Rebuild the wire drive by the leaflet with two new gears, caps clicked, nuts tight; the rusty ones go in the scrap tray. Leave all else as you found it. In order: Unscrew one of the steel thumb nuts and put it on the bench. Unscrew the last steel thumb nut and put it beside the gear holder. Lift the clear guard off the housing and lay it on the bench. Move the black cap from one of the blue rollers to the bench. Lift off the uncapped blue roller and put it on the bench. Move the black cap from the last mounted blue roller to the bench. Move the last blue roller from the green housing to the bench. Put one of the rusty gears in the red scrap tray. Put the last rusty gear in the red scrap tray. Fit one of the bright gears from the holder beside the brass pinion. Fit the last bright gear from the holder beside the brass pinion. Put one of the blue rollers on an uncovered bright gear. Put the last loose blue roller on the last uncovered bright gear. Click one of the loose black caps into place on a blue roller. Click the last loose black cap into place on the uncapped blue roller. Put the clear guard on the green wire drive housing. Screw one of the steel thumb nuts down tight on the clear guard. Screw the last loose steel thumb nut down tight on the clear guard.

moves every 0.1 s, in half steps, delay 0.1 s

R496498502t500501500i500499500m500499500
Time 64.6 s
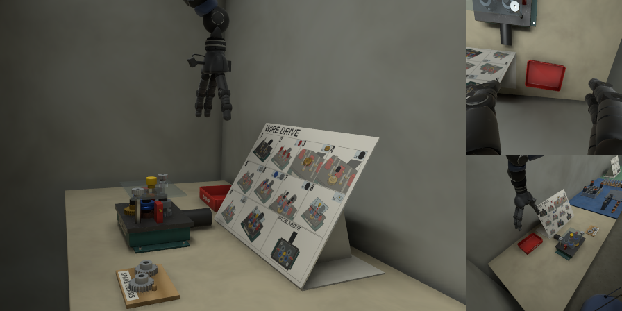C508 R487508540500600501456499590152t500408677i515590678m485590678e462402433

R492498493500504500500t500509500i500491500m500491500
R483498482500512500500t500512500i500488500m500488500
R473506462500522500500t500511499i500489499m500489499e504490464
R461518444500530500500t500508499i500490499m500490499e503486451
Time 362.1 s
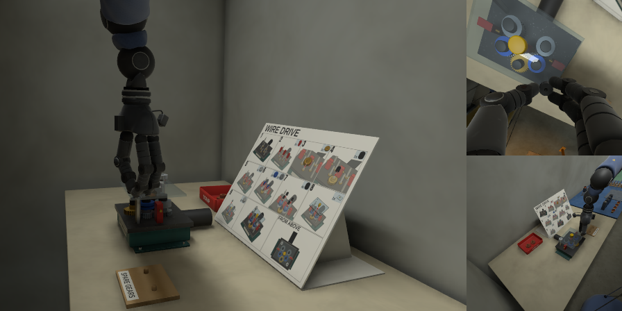C508 R450546457500600501563501422014t500481676i515517678m485518678e473423359

R499496503499596498500
R498496501499596498500
R500498500500598500500e500508491
R500498500500598500500
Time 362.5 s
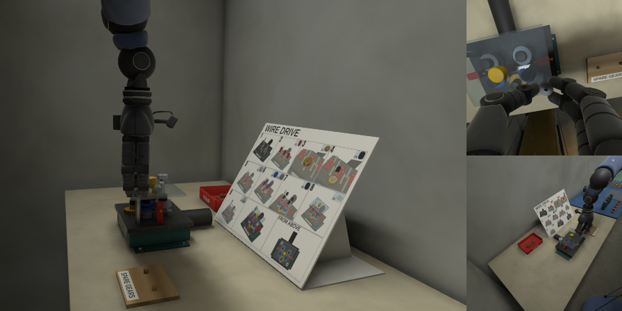C508 R450547457500600500497500400014t500481676i515517678m485518678e473424359

R498496501499596498500
R498498501499596498500e503508494
R500498500500596500500
R497496499500596500500e499504489
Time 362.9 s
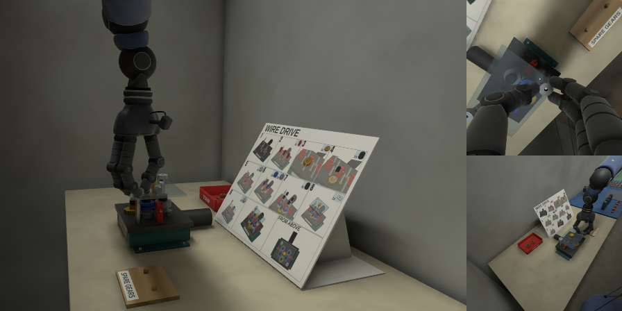C508 R451547457500600500432500426014t500481676i515517678m485518678e474425358

R497496499499596498500
R497498499499598498500e501504493
R497498499500578500500
R497496499500542500500
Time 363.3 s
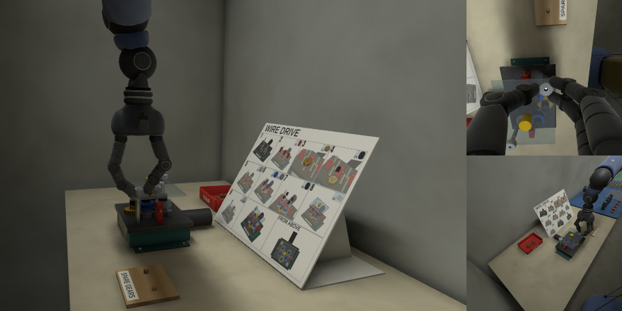C508 R451547456500600500401500486014t500481676i515517678m485517678e474425358

hold
Rt500509497i500493498m500493498
hold
R496498502500508500500t500517493i500488495m500487495
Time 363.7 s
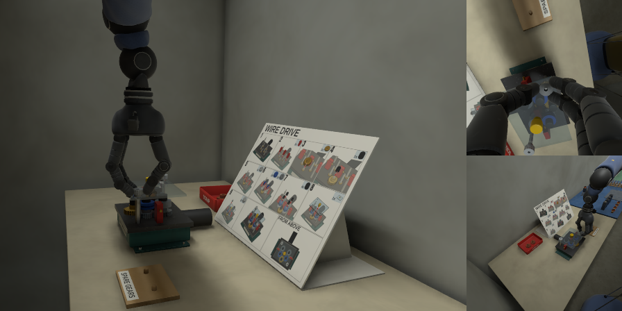C508 R451547456500600500400500497014t500481676i515517678m485517678e474425358

R496498502500524500500t500521491i500484494m500484494
R497496499500536500500t500521490
R497496499499540498500t500524489i500482493m500482493e500500491
R496498500499540498500
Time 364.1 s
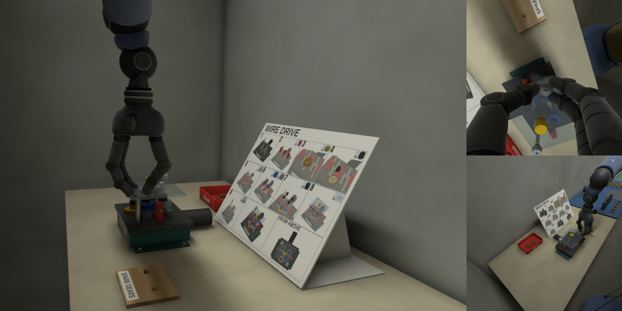C508 R451547456500600500401500515013t500481676i515517678m485517678e474425358

R496496502500540500500t500519491i500486494m500485494
R496496502500540500500t500521490i500485494m500484494
R496496500502542499500t500524489i500483493m500482493e498504492
R496496500499542498500t500526487i500481492m500480492
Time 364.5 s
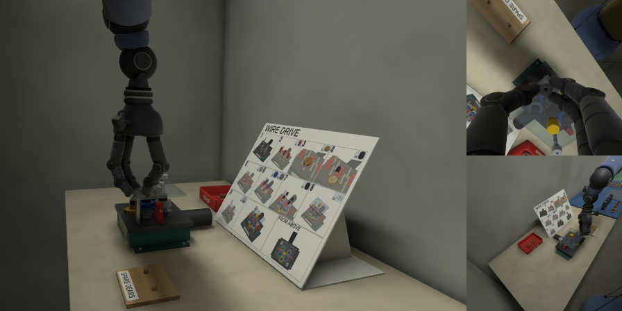C508 R451547456500600500410500543013t500481676i515516678m485517678e474425357

R496496500500542500500t500527486i500480491m500479491
R496496502500540500500
R496496502500540500500
R496496502499540498500e500502496
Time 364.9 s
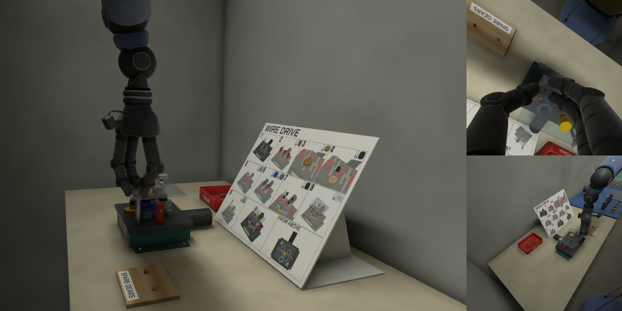C508 R450547456500600500426500568012t500482676i515515677m485517678e474426357

R496496502499542498500
R496496502500542500500
R498496501500542500500e500504491
R498496501500536500500t500527486i500483492m500477490
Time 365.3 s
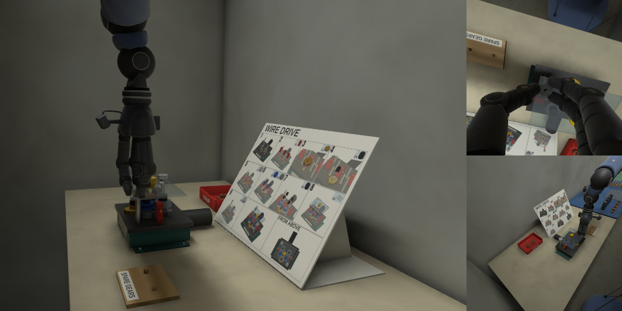C508 R450547456500600500449500586012t500482676i515514677m485518678e474426357

R499496503500526500500
R499496503500518500500
R499496503499516498500
R499496503499514498500
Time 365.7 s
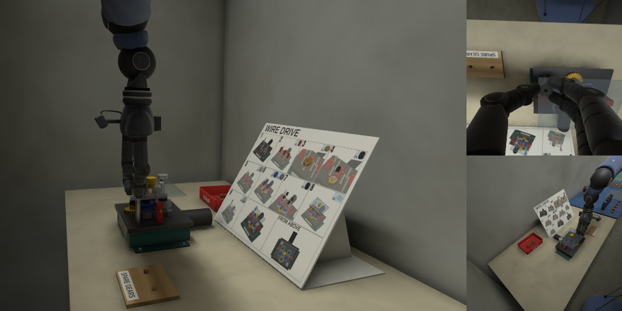C508 R450547455500600500465500594012t500482676i515514677m485518678e474426358

R499496503500514500500
R498498501500498500500
hold
hold
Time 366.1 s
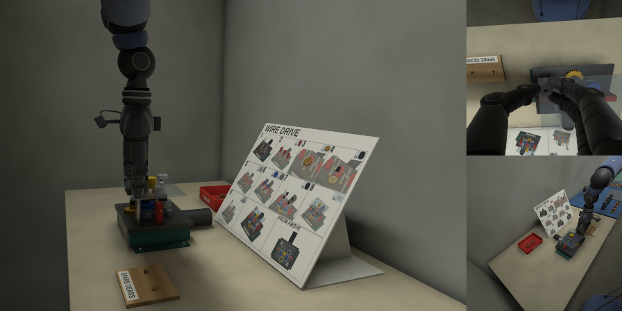C508 R450547455500600500467500594012t500482675i515514677m485518678e474427357

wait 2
Rt500518492i500489496m500484494
R498494501t500504498i500497499m500496499
R498480501t500499500i500501500m500501500
R498464501
R503450494t500499500i500501499m500500499e479474473
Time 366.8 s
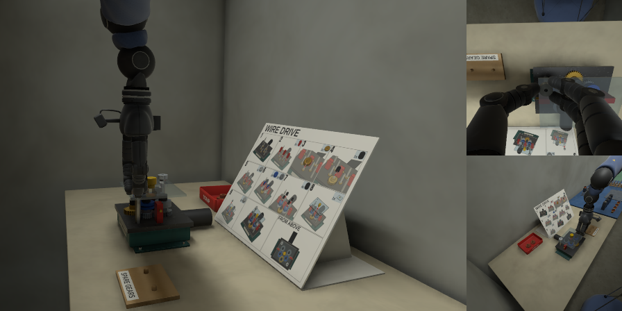C508 R450545455500600500467500594015t500481676i515516678m485520679e473425356

R508446485t500494500i500507500m500505500e465458464
R513440477t500485501i500516501m500513500e457450457
R515440474i500515501m500512500e459464452
R521446466
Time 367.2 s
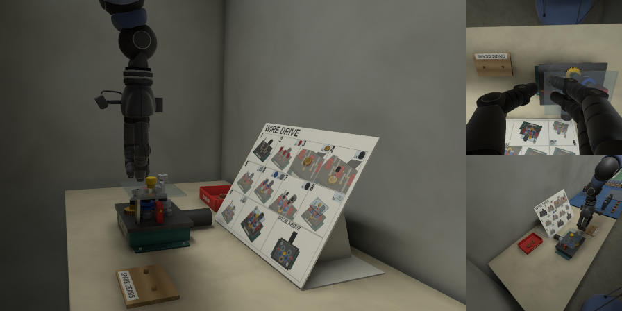C508 R452533452500600500467500595033t500472676i515526678m485527678e465415348

R529458460
R536460449i500502500
R540458443t500499500m500501500e468508431
R530464450e462490445
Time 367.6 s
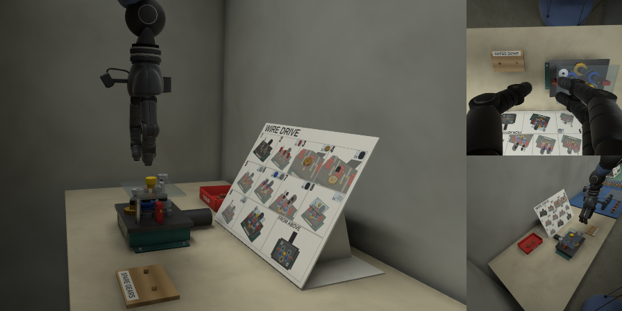C508 R458525444500600500467500594044t500466676i515532678m485532678e460417338

R519472467e465478469
R509484486e479482486
hold
hold
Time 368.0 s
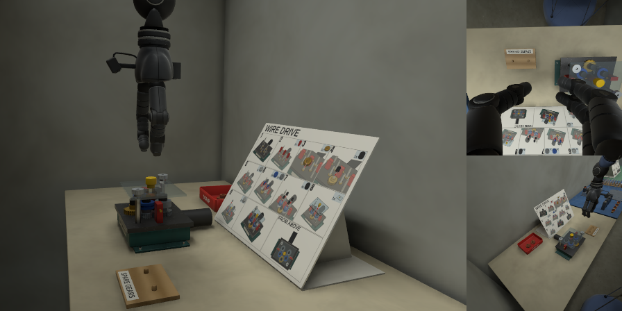C508 R463520436500600500467500594045t500466676i515533678m485533678e453413330

hold
R497498499
hold
hold
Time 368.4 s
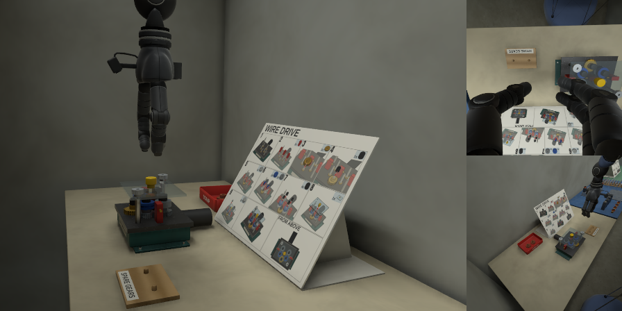C508 R463520436500600500467500594045t500466676i515533678m485533678e453413330

hold
hold
hold
hold
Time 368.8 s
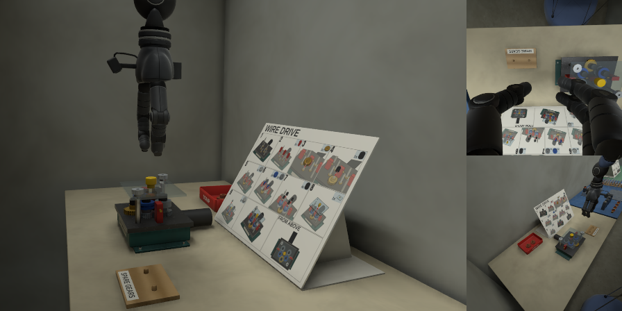C508 R463520436500600500467500594045t500466676i515533678m485533678e453413331

hold
hold
hold
hold
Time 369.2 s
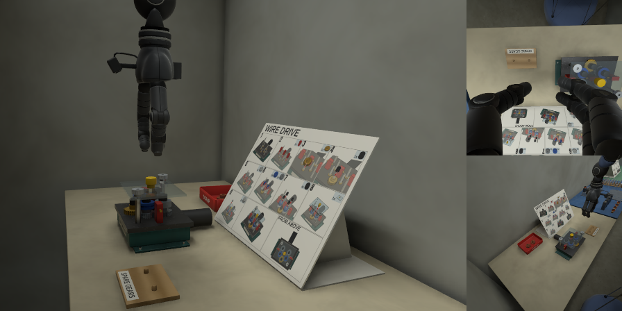C508 R463520436500600500467500594045t500466676i515533678m485533678e453413331

done
